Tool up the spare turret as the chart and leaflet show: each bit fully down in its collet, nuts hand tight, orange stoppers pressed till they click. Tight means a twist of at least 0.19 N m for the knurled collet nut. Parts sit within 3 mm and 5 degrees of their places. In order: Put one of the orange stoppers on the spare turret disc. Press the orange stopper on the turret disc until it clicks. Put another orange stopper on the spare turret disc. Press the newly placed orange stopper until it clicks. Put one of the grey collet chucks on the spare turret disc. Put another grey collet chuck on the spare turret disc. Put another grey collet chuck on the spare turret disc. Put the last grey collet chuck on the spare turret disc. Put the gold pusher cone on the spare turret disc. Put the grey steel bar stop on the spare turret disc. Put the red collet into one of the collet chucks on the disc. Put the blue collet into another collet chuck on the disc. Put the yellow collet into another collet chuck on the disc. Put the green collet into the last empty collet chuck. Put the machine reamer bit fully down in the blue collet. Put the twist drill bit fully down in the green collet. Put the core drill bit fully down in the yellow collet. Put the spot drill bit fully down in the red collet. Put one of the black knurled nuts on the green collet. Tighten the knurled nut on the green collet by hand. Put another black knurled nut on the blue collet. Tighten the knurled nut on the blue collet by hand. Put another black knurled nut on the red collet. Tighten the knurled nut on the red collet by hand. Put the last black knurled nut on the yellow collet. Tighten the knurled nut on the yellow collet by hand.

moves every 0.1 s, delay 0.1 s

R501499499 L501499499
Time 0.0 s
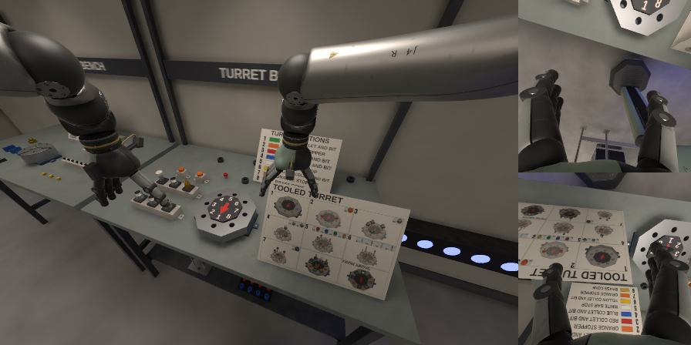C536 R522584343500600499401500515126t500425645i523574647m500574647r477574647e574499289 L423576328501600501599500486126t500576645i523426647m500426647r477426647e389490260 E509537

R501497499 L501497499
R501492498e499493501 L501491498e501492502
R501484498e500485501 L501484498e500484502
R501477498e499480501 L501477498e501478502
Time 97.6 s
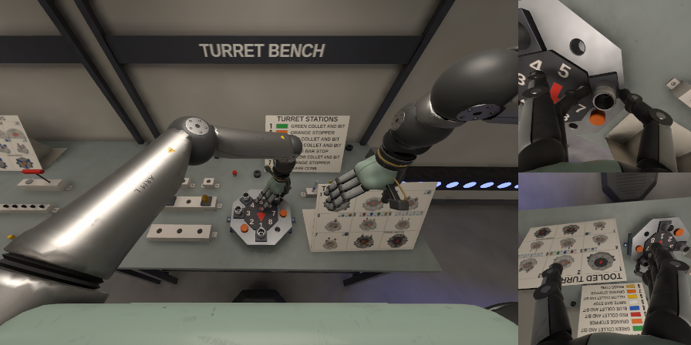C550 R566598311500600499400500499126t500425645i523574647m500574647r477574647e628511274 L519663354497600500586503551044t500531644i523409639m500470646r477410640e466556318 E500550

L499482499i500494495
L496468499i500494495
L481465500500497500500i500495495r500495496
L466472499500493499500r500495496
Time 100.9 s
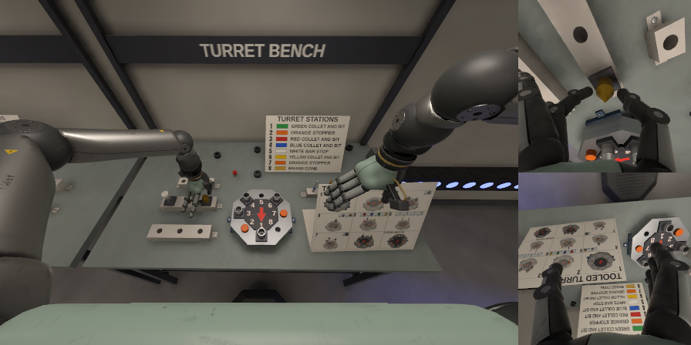C550 R567598311500600499400500499126t500425645i523574647m500574647r477574647e628511274 L439664354500600500550500587037t500528645i523399631m500474646r477399631e396552308 E500550

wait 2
Li500498498
hold
Li500497497
hold
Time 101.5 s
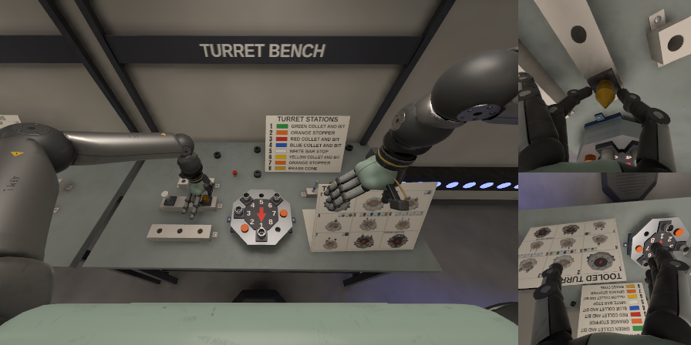C550 R567598311500600499400500499126t500425645i523574647m500574647r477574647e628511274 L439666354500600500550500587037t500528645i523399631m500474646r477399631e396554308 E500550

L501499499
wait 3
Lt500497500i500498498m500503500r500498498
Lt500493500m500506500
Lt500490500m500509500
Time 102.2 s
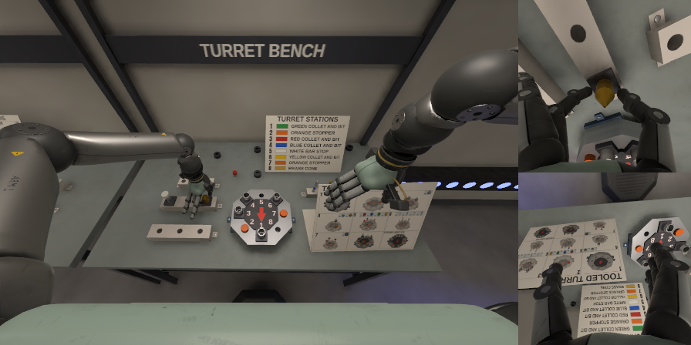C550 R567598311500600499400500499126t500425645i523574647m500574647r477574647e628511274 L439666354500600500550500587034t500527645i523400631m500475646r477399631e397554309 E500550

Lt500489500m500510500r500498498
Lt500492498i500498498m500511497r500499499
Lt500482492i500501501m500529486r500501501
L499500499t500471484i500504503m500543472r500504503
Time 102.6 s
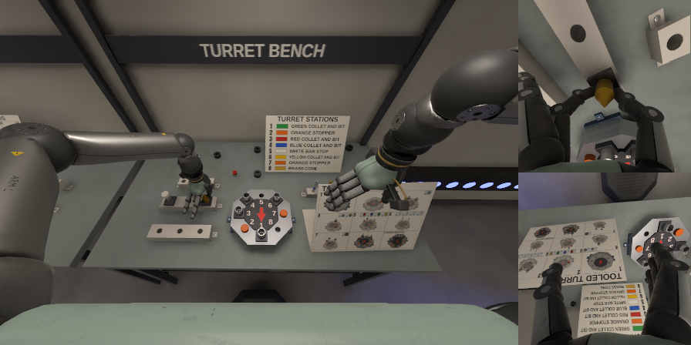C550 R567598311500600499400500499126t500425645i523574647m500574647r477574647e628511274 L439666354500600500550500587022t500521645i523401633m500481646r477401632e397554309 E500550

Lt500469483i500506504m500544470r500506505
Lt500468483i500506505m500546470r500507505
Li500507505r500507505
Li500507504r500506504
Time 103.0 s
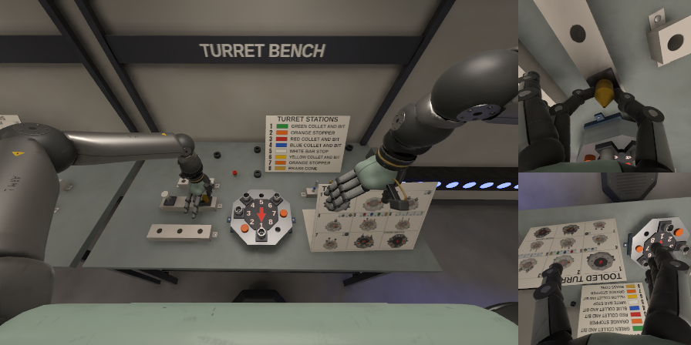C550 R567598311500600499400500499126t500425645i523574647m500574647r477574647e628511274 L439666354500600500550500587020t500519644i523408638m500481646r477408638e397554309 E500550

Li500506504r500506504
Lt500473487i500506504m500540477r500506504
L500493499t500479491i500507504m500533484r500507504
L500483499t500485494i500505503m500525490
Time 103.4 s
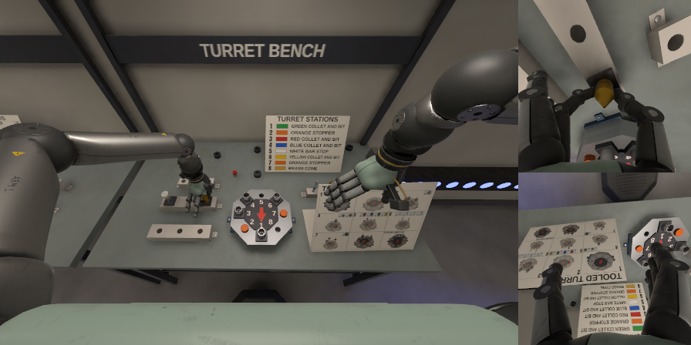C550 R567598311500600499400500499126t500425645i523574647m500574647r477574647e628511274 L439666354500600500550500587021t500519644i523416643m500481646r477415642e396553308 E500550

L500468500t500484494i500501501m500527489r500502501
L500453500t500481492i500501500m500532484r500501500e494473496
L505446497500497500500t500477489i500498498m500536480e496470496
L512446493500492500500t500474487i500496498m500540476e499475497
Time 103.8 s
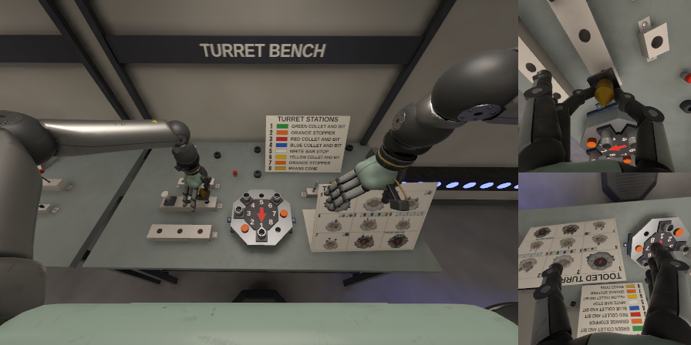C550 R567598311500600499400500499126t500425645i523574647m500574647r477574647e629511274 L439651354500600501549499587021t500520645i523419644m500481647r477418644e394547307 E500550

L524454488500489500500t500471485i500501500m500543473r500502501e506479501
L536465484500488500500t500469483i500502501m500546469r500503501e517478507
L545477480499488500500i500497498e526480512
L549486478499488500500e530491515
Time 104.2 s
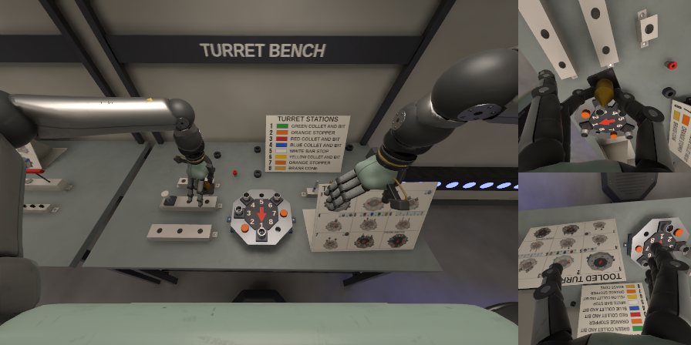C550 R567598311500600499400500499126t500425645i523574647m500574647r477574647e629511274 L452634349500600501534499594020t500519644i523421646m500481646r477421645e396536307 E500550

L552493476500488500500r500501500e535493516
L550497476500488500500e538491515
L550498476500488500500e538494514
L550498477500488500500e539503514
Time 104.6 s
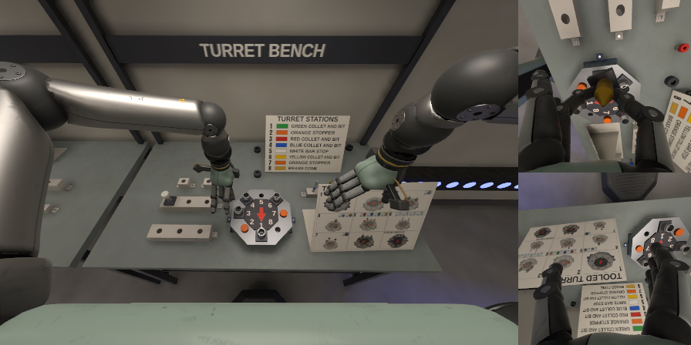C550 R567598311500600499400500499126t500425645i523574647m500574647r477574647e628511274 L477632338500600500514500599020t500519644i523414642m500481646r477422645e413531315 E500550

L550498476500488499500e540504512
L550498477500488499500e544498509
L550500476500488500500e548496507
L549503477500489500500e549502505
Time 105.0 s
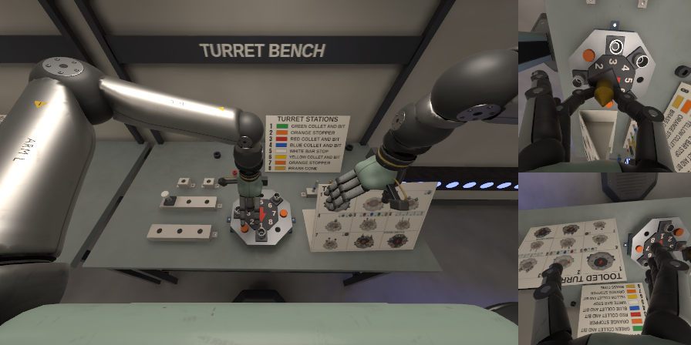C550 R567598311500600499400500499126t500425645i523574647m500574647r477574647e628511274 L499632329500600500496500600020t500519644i523413642m500481646r477422645e433531319 E500550

L547511478500489499500e546513504
L542521480500488499500e544521502
L532529484500489499500e537525501
L517532491500491500500t500470484m500547468
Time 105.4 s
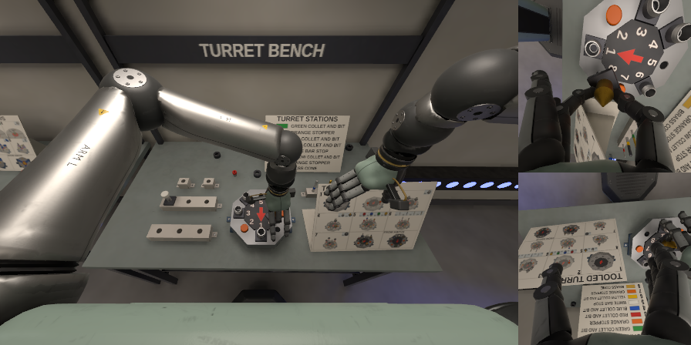C550 R566598311500600499400500499126t500425645i523574647m500574647r477574647e627511274 L517641321500600500479500598020t500519644i523413642m500481646r477422645e451538321 E500550

L506525495501494500500
L500510498501498499500
hold
hold
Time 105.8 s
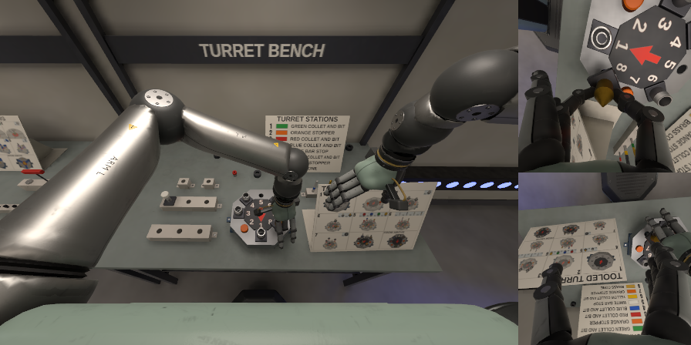C550 R566598311500600499400500499126t500425645i523574647m500574647r477574647e628511274 L519649320500600500474500597020t500519644i523413642m500481646r477422645e454544321 E500550

L499498498
hold
hold
hold
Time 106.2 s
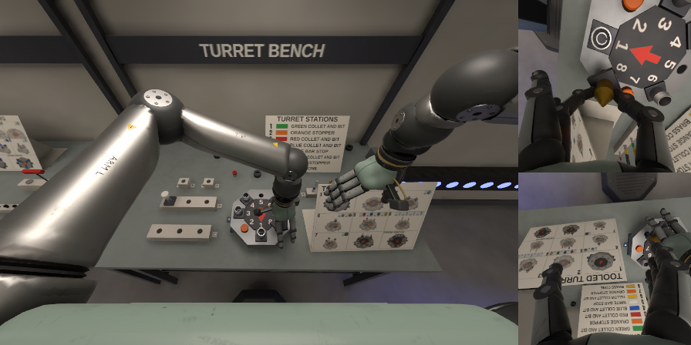C550 R566598311500600499400500499126t500425645i523574647m500574647r477574647e628511274 L519649320500600500474500597020t500519644i523413642m500481646r477422645e453544321 E500550

hold
L498499499499499500500
L499501499
L500502500498498501500
L501501500497498501500
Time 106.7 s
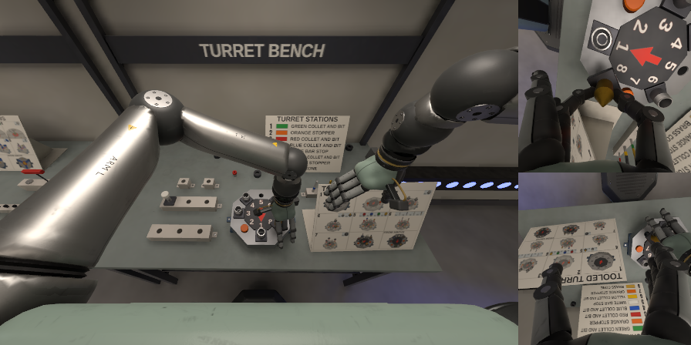C550 R566598311500600499400500499126t500425645i523574647m500574647r477574647e628511274 L519649320500600499473501596020t500519644i523413642m500481646r477422645e453545321 E500550

L500501500497498500500
L500502500498498500500
L499502499
L499503499
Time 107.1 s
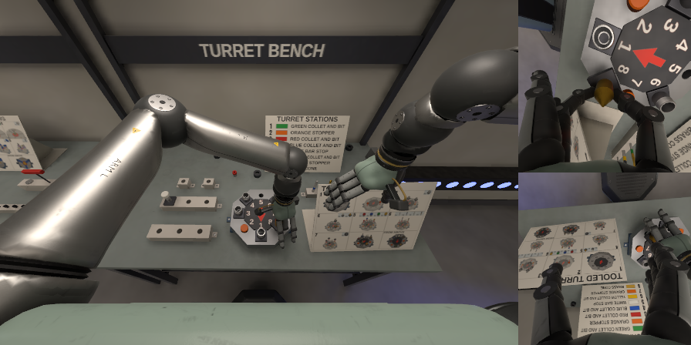C550 R566598311500600499400500499126t500425645i523574647m500574647r477574647e628511274 L520651321500600495470504595020t500519644i523413642m500481646r477422645e454546321 E500550

L499503499
L499503498
L499503498
L499503499
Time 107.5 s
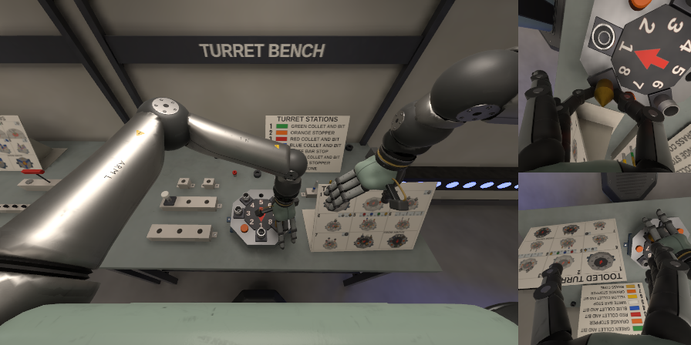C550 R566598311500600499400500499126t500425645i523574647m500574647r477574647e628511274 L520654321499600495470505595020t500519644i523413642m500481646r477422645e455548321 E500550

L499503499
L499503499
L499503499
L499503499
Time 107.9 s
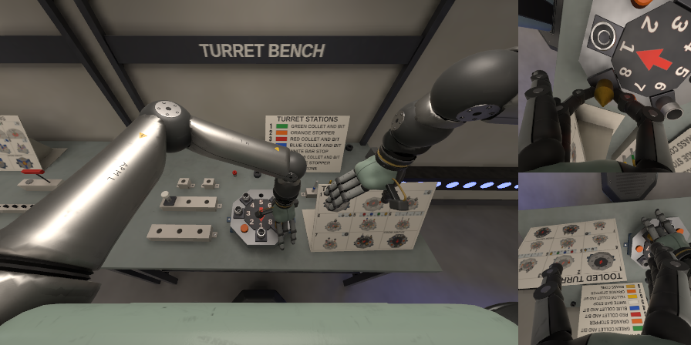C550 R566598311500600499400500499126t500425645i523574647m500574647r477574647e628511274 L520656321499600495470505595020t500519644i523413642m500481646r477422645e455550321 E500550

L499504499
L499504499
L499503499
L499502499
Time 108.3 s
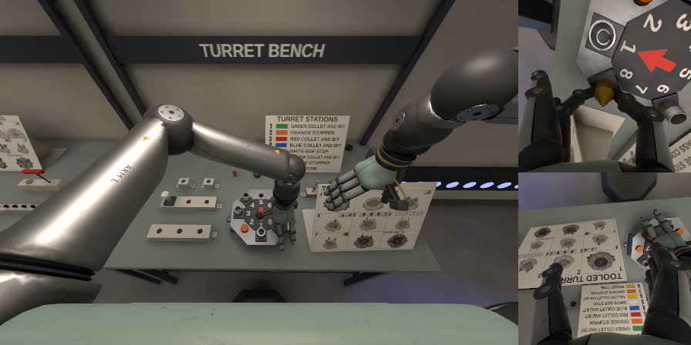C550 R566598311500600499400500499126t500425645i523574647m500574647r477574647e628511274 L520658321499600495470505595020t500519644i523413642m500481646r477422645e456551321 E500550

L499503498
L499503498
L499503499
L499503499
